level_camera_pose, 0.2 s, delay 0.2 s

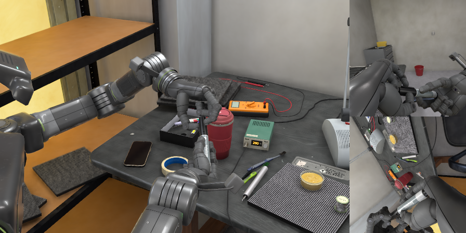R 45 459 736, 7 -32 94, 35 89 28, 6, tips 14 33 123, 26 55 126, 6 54 124, -10 43 56, -22 42 51. L 47 435 768, 18 69 -70, -87 45 22, 6, tips 17 -31 108, 18 -58 107, 6 -46 60, -10 -43 56, -22 -42 51. Camera 1546, -2 46 89, 100 4 0
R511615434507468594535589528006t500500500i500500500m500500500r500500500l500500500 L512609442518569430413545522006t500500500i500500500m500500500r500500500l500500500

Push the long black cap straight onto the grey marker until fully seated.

R510613437506468594536589528000t502515496i496489496m500493497l501500500 L511612438517569430413544523000t501489495i501506497m500501503
